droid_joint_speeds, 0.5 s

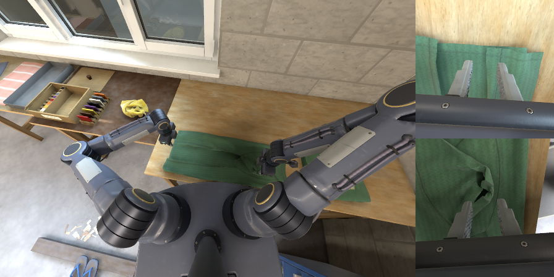R joints 40 34 16 143 -106 28 1, 260 -278 859, 4 -2 -100, -97 22 -4, 33. L joints 52 88 73 110 -107 88 137, 441 181 839, 6 -1 -100, 97 -22 7, 33. Torso joints 587. Base. Head -2 61. Camera 38 -3 1583, 48 -2 -87, -4 -100 0

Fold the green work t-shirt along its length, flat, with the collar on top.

[-0.06, -0.22, 0.17, -0.07, 0.90, 0.08, -0.70, 0.70, -0.07, -0.05, 0.09, -0.06, 0.18, 0.14, -0.02, 0.70, 0.000, 0.000, 0.000, 0.000, 0.00, 0.00]
